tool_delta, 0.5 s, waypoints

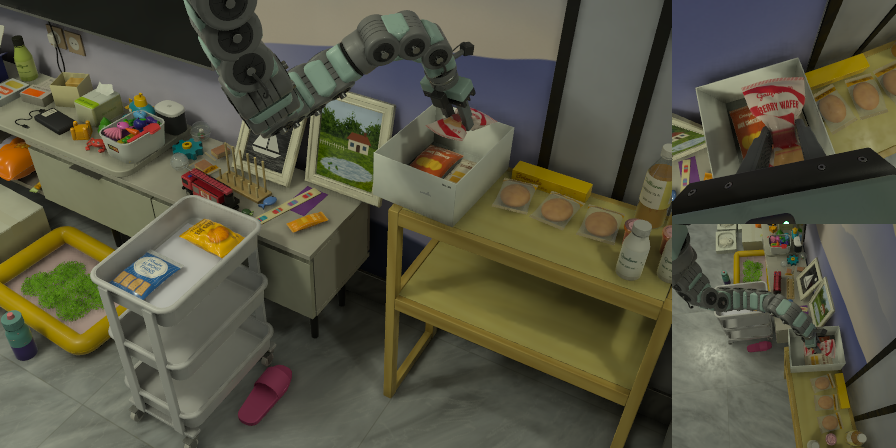R 271 924 1489, 34 90 26, 74 -9 -67, 37. Base. Camera 1843, -2 64 77, 100 2 0

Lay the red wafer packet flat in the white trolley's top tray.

R501500500500500500499 B500500500
